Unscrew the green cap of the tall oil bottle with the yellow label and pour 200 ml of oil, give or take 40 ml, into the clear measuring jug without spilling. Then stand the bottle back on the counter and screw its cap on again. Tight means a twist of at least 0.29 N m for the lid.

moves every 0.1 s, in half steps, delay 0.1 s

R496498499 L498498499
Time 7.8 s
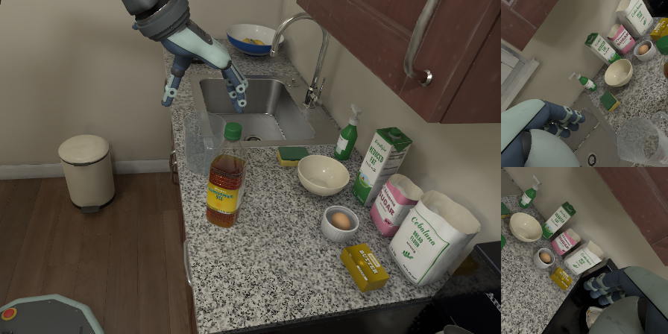C539 R491565363499600500598501522080t513490603i518589604m503590605r489590602e415533320 L458569450500600500403501477080t513510603i518411604m503411605r489410602e371533465

Rt500499500i500502500
R498500499t500493497i500508496m500505498r500502499
R498500499t500486493i500514492m500511494r500508496 L496500499
Rt499483489i500518488m500516489r500512493
Rt500485488i500516489m500516488r500518487
Rt500491492i500511491
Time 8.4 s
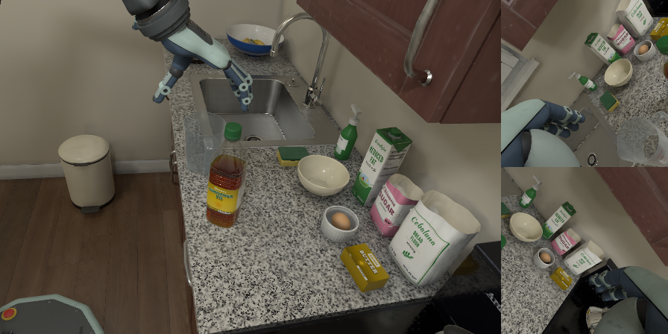C539 R491565363499600500598501522080t512475596i518601598m503602598r489599597e415533320 L458569450500600500403500477080t513510603i518411604m503411605r489410602e371533465

Ri500506494m500506495
Rt500498498i500506494m500503498r500504497
Ri500504495
Ri500504495r500501499
Ri500504495
Ri501504495
Ri501503496
Ri501503496
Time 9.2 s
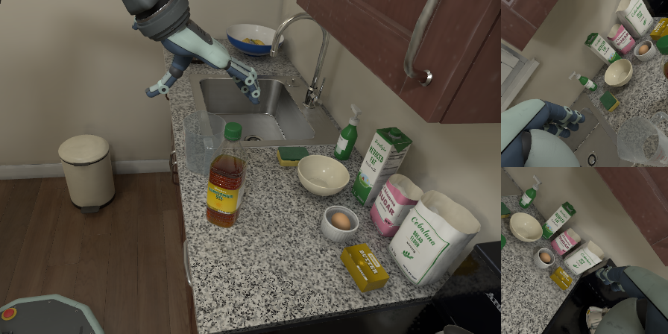C539 R491565363499600500598501522080t512469589i518610592m503611591r489611587e415533320 L458569450500600500403500477080t513510603i518411604m503411605r489410602e371533465

Ri500502497
R498502499503500499500i500502497 L499500497500502500500t500497501i500503501m500504500r500504500
R497506501506502500500i500502497 L502500494500504500500t500493501i500507501m500507500r500507500
R497514503511504499500i500502497 L505500491500508500500t500490501i500510501m500510500r500510500
R498524506518506497500i500503496 L509502486500512500500t500489500i500511500m500511500r500511500
R501534509526508498500i500503496 L514506482500518500500t500495501i500502500m500501500r500506500
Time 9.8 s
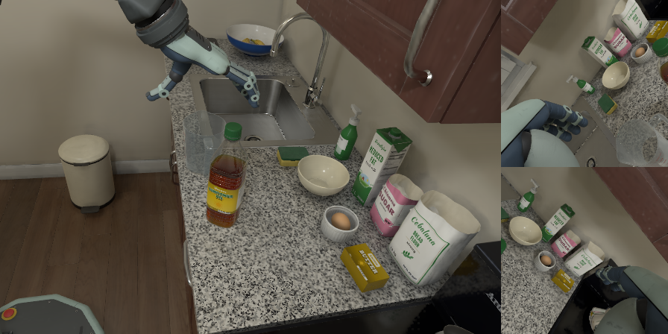C539 R491567364500600506598499520080t512469589i518610592m503611591r489611587e416534317 L459569449500600500402500482070t513502605i518420606m503418605r489418602e372533465

R501542511532510498500i500503496 L520506477500522500500t500484501i500508501m500504500r500505500
R500546513537510497500i500502497 L521506475500524500500t500499500i500501500r500501500
R499546515537510495500i500502497 L521506475500524500500t500498500i500502500m500502500r500502500
R499546515537512497500i501502497 L521506475501524498500t501488499i500507500m500505500
R499548516537512497500i501502497 L520506477500524500500t500502499i500500499m500502500
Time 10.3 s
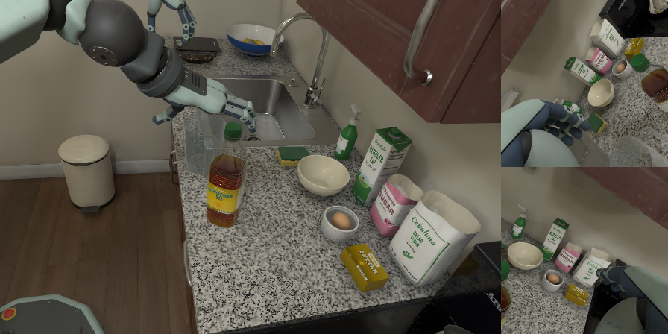C539 R492579369505593535599491509080t512469589i517610592m503611591r489611587e421544299 L465571443500600500400500502057t513494605i518425606m503423605r490424602e376535465

R498548518537510497500i501502497 L520506477498524499500t500494500i500504500m500503500
R499548516537510497500i500502497 L520508477498524499500t499508499i500496499m500499500
R499548516537512497500i500502497 L520508477500524500500
R499550516537512497500i500502496 L520506477500524500500i500497500m500499500
R499550516537510497500 L520506477498524499500t500503500
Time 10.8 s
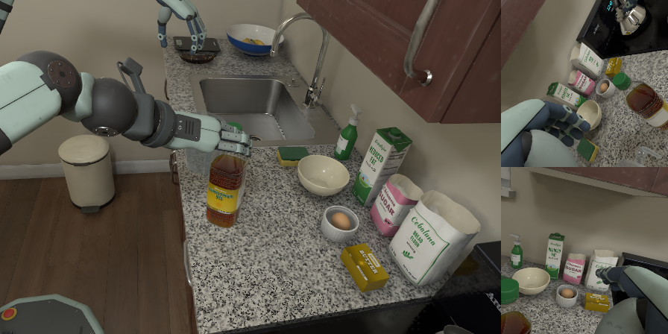C539 R492592374513576564599488494080t512469589i518610592m503611591r489611587e425557287 L471573437500600500403500525056t512494605i518426605m503425605r490425602e382536465

R499550516535510497500i500502497 L520506477499524497500
R500550519535510497500i500499500 L520506477500526500500
R500550521537512495500i500498501 L522506478500526500500
R498550520537512495500i500498501 L522508478500524500500
R498552518537510497500 L519508479500524500500
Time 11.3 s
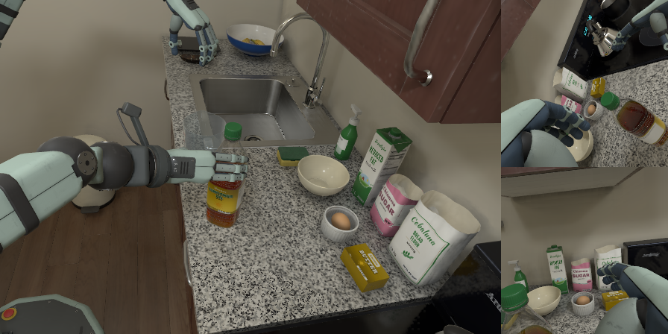C539 R493605380524550583597488480080t512469589i518610590m503611591r489611587e430570282 L478575430500600500412500547058t512496605i518425605m503425605r490425602e389539462

R498552520537510497500 L520506477500524500500
R500550521537510497500e532576511 L520506477498524499500
R500550521537510497500 L520506477498524499500
R500548521537512495500 L519506479500524500500
R498546518533512496500 L517506480501522498500
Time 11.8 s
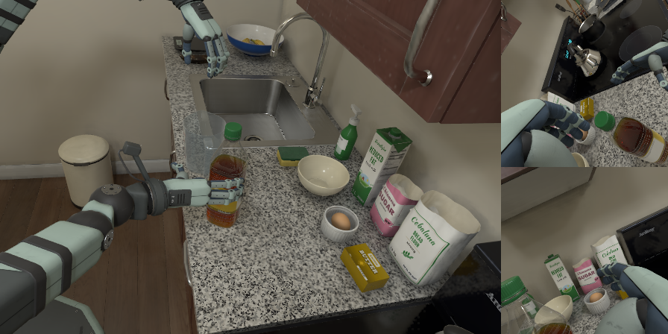C539 R494618385533520592594495467080t512469589i518610590m503611591r489611587e438588284 L484577424500600500425500566058t512496605i518425606m503425605r490425602e397542457

R499538516528510497500 L514506483501518498500
R498526514523506495500 L508504488500514500500
R497516510516504497500 L504502493498510499500
R496506505509502499500 L501500496
R497500503
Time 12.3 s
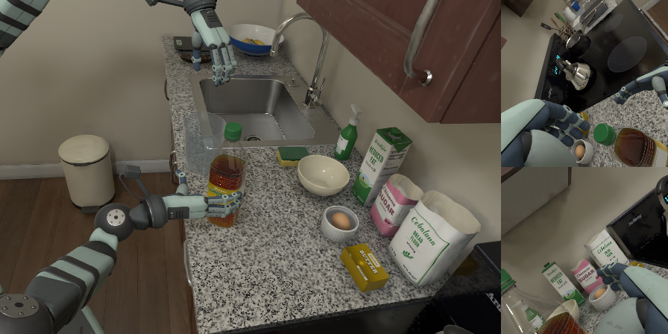C539 R494626388540501592592500460080t512469589i518610590m503611591r489611587e445604295 L488579420500600500434500575058t512496605i518425606m503425605r490425602e403544453

hold
hold
hold
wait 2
R495496503 L493498502
R493496502
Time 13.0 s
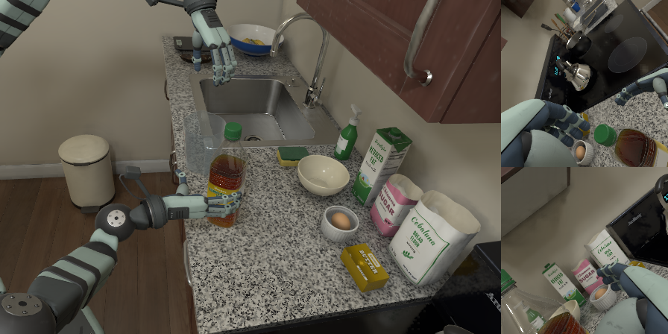C539 R494626389540500592592500460080t512469589i518610590m503611591r489611587e445604295 L488579420500600500434501575058t512496605i518425606m503425605r490425602e403545453

hold
hold
R497500501
R499502502t500502502i500497502m500497502r500498502
R500508506t500505505i500494505m500494505r500495505
R504518514500498500500t500509507i500491507m500491507r500491507
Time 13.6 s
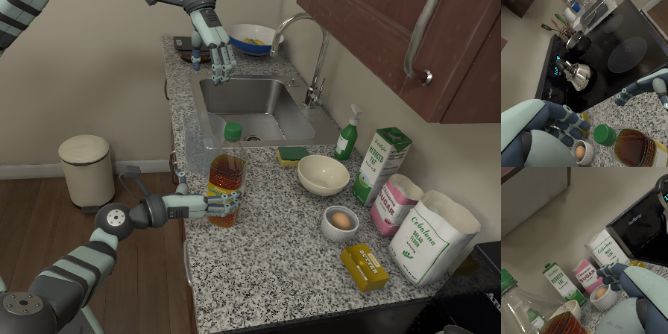C539 R494626389540500592592500460080t512469590i518609591m503610592r489610588e445604296 L487578420500600500434501575058t512496605i518425606m503425605r490425602e403545453

R510536526500496500500t500509507i500495504m500495504r500495504
R518550535500494500500t500506504i500494504m500494504r500494504
R521552540500494500500t500499499r500496503 L497500503
R520548542500494500500t500498498
R517536544t500500499
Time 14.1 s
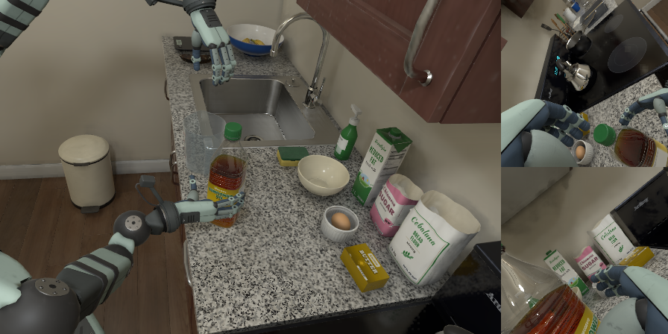C539 R499637397536500593593500464080t513477596i518600598m503600599r489601596e448609304 L487579420500600500434500575058t512496605i518425606m503425605r490425602e403545453

R514524542500498500500t500502501
R510514539t500502502
R510508533
R507504523t500501501
R502502513t500501500i500497501m500498500
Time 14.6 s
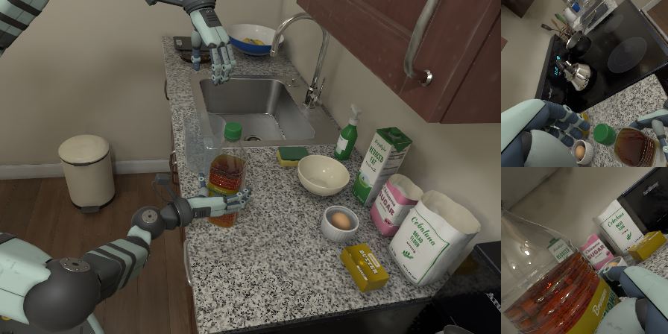C539 R503643407534500594594500466080t513479597i518599598m503600599r489600596e450614314 L487578420500600500434501575058t512496605i518425606m503425605r490425602e403544453

R498500506i500500501m500500501
Ri500501500m500501500
Rm500501500
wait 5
Rt500501501i500497502m500498501r500498501
Rt500504503i500494504m500495504r500495503
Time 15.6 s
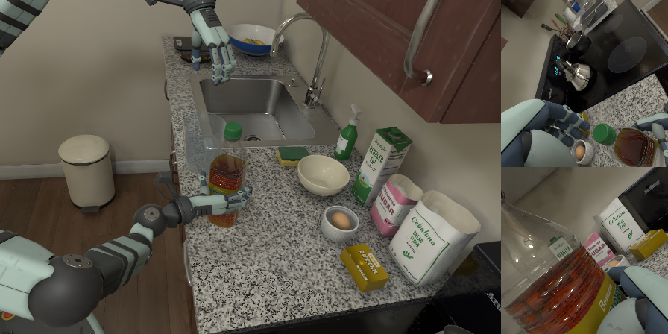C539 R503643409535500594594500465080t513480597i518600598m503600599r489600596e451614316 L487578420500600500434501575058t512496605i518425606m503425605r490425602e403544453

Ri500493504m500495503
Ri500493504m500495503r500495503
Rt500502501i500498501m500494503r500495503
R496498501m500494503r500495503
Rt500503502m500495502r500495502
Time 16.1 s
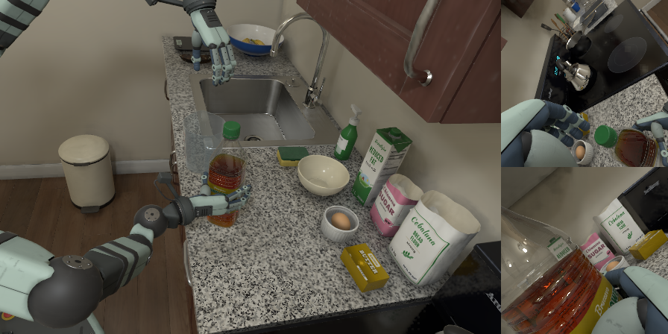C539 R504643408535500594594500465080t513484600i518594602m503592604r490593601e451614316 L487579420500600500434500575058t512496605i518425606m503425605r490425602e403544453

Rt500503502m500494501r500495501
Rt500501500m500495500r500495500
Rm500495500r500495500
Rm500496500r500495500
Rm500495500r500495500
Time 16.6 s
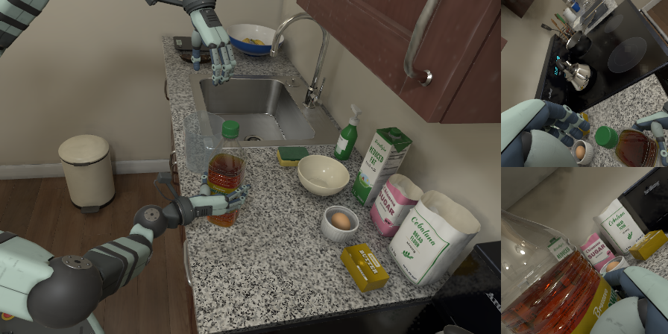C539 R504643408535500594594500465080t512485601i518593603m503584605r490585602e451614316 L487578420500600500434501575058t512496605i518425606m503425605r490425602e403544453

Rm500495500r500495500
Rm500495500r500495500
Rt500505502i500493503m500499500r500499500
Rt500518504i499487504m500496500r500497501
Rt501531505i499481505m500492500r500496501
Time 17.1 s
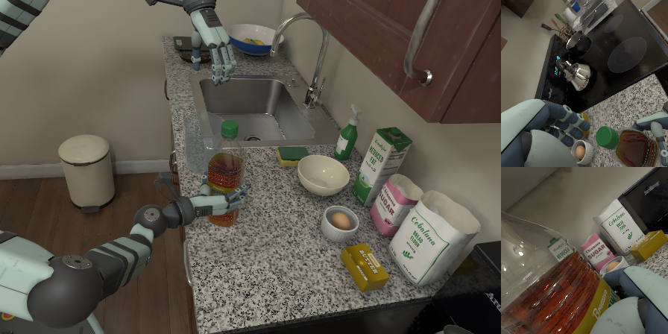C539 R504643408535500594594500465080t512486601i518590604m503581605r490581602e451614316 L487579420500600500434501575058t512496605i518425606m503425605r490425602e403544453

Rt501532503i499482504m500490500r500494501
Ri499482503m500489499r500494500
Rt500525502i499483503r500494500
Rr500493500
Ri500488502m500489499r500492500
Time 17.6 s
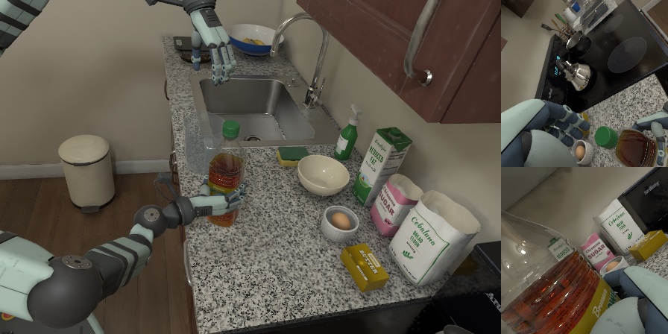C539 R504643408535500594594500465073t513495604i517583606m503579605r490580602e451614316 L487578420500600500434501575058t512496605i518425606m503425605r490425602e403544453

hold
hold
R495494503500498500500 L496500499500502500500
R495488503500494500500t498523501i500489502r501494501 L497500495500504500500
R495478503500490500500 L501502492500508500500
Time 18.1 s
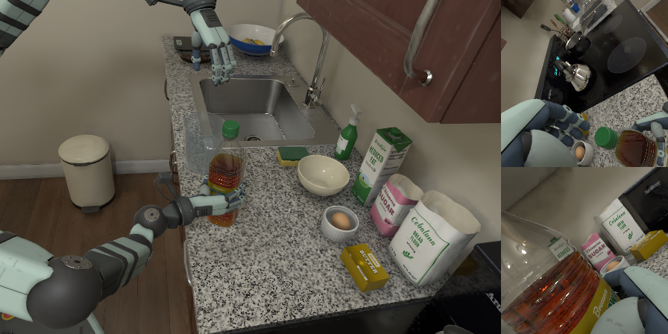C539 R503643408534500594594500466073t513495604i517582606m503580605r489580602e451614316 L487579420500600500435500576058t512496605i518425606m503425605r490425602e403545453

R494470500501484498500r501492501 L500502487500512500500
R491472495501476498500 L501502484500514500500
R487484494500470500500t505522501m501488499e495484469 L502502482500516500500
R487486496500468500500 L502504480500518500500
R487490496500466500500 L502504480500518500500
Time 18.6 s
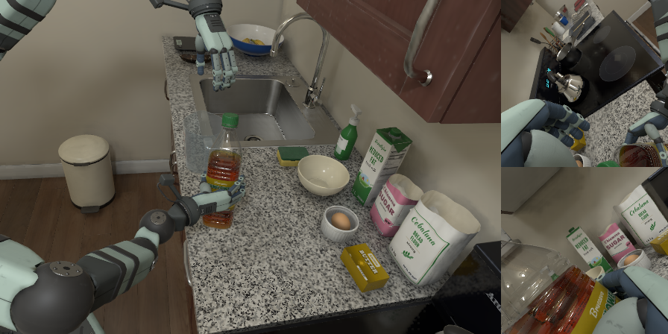C539 R501639408514500599599500486073t508495603i518582606m503579605r489580603e450609310 L489579416500600500445500583058t512496605i518425606m503425605r490425602e406547450

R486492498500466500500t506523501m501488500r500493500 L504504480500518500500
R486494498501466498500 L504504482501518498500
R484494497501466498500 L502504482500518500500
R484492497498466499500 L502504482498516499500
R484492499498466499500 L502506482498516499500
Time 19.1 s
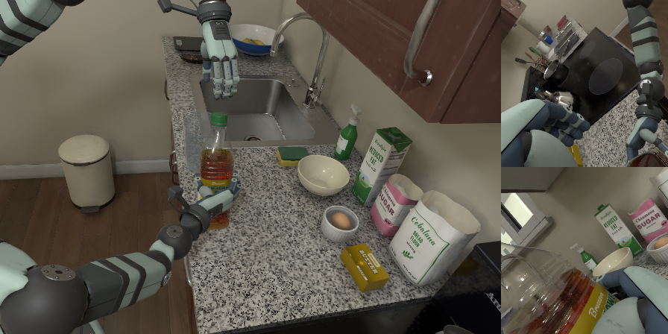C539 R497638407482499598598500518073t511495604i517582606m503579606r489579603e450606306 L491581411500600500460500592058t512496605i518425606m503425605r490425602e412551444

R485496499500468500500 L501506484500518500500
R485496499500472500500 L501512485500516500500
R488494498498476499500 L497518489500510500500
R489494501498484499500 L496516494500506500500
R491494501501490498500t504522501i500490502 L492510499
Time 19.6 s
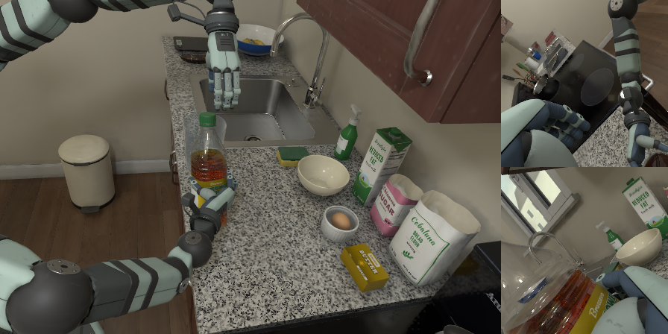C539 R494638406457500590590501543073t511495604i517582606m502579606r489579603e450606308 L493584407499600500472500596058t512496605i518425606m503425605r490425602e417557438

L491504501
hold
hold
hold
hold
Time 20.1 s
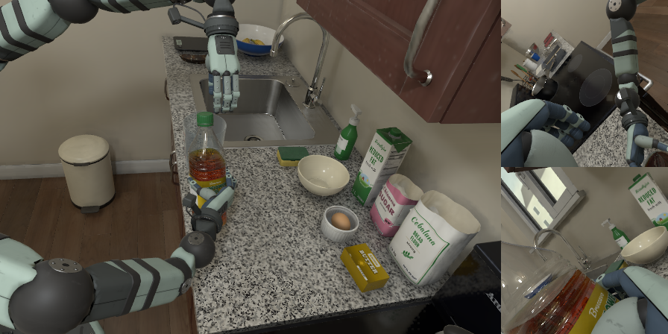C539 R493638407454500589589500546073t511495604i517583606m502579606r489579603e450607309 L493585406499600500472500596058t512496605i518425606m503425605r490425602e417557439

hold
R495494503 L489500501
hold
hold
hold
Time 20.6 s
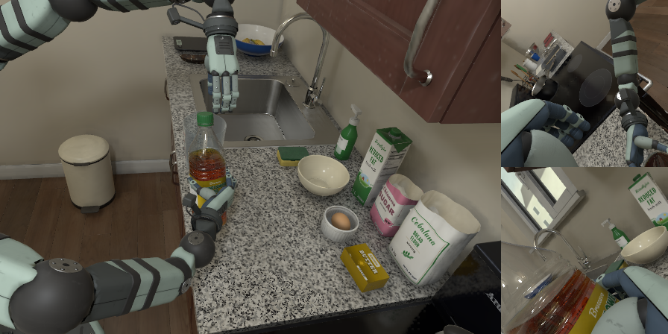C539 R493638407454500589589500545073t511495604i517583606m502579606r489579603e451607309 L493585406499600500472500596058t512496605i518425606m503425605r490425602e417557439

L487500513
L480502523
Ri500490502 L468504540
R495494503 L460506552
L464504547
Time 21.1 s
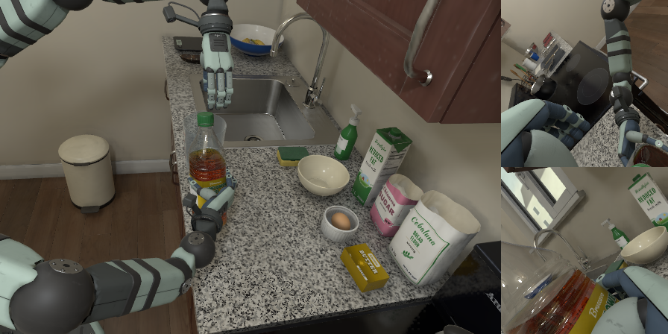C539 R493638407455500589589500545074t511495604i517584606m502579606r489579603e451607309 L489586412500600500472500596058t512496605i518425606m503425605r490425602e414553445

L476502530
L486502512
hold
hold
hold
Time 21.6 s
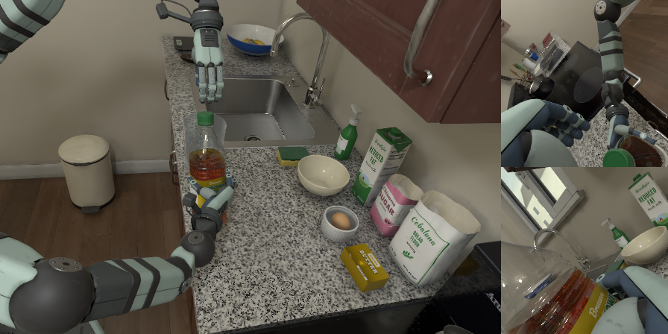C539 R493638407455500589589500545074t511495604i517584606m502579606r489579603e451607310 L486587418500600500472500596058t512496605i518425606m503425605r490425602e409550453

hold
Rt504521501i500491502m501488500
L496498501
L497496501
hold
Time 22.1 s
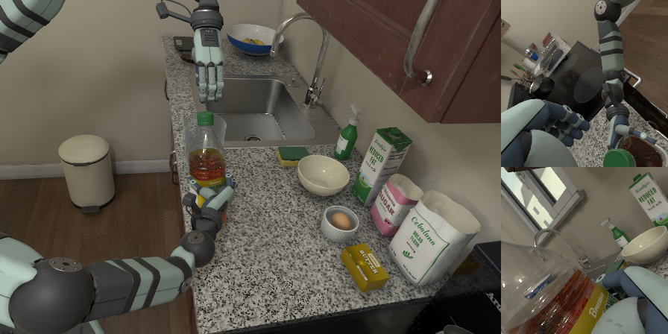C539 R493638407455500589589500545074t512495604i517585606m502579606r489579603e451607309 L486587418500600500472500596058t512496605i518425606m503425605r490425602e409550453

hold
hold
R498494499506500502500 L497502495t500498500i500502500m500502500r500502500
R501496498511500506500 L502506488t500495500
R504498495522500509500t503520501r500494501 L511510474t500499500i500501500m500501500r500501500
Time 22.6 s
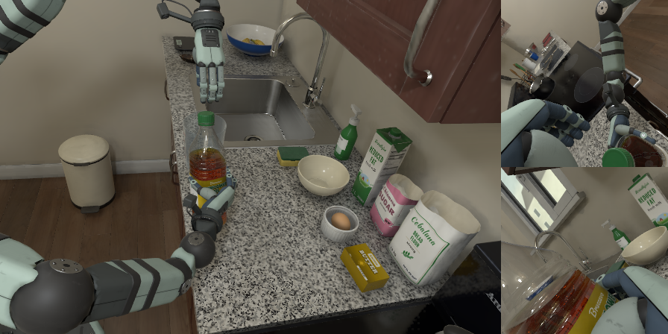C539 R493638407455497589589500545074t512495604i517585606m502579606r489579603e450608310 L486587417500600500472500596057t512495605i518426606m503426605r490426602e409550452

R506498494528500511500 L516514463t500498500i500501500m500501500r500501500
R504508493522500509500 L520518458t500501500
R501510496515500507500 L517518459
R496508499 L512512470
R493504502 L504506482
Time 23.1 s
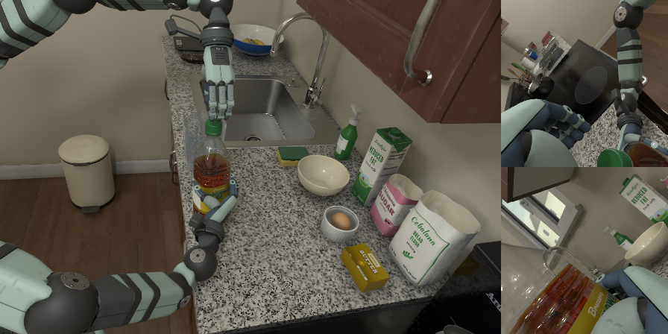C539 R496640405455477587589498545074t512495604i517585606m502579606r488578603e448621314 L492592408499600500472500596054t512494605i518427605m504427605r490427602e415555445

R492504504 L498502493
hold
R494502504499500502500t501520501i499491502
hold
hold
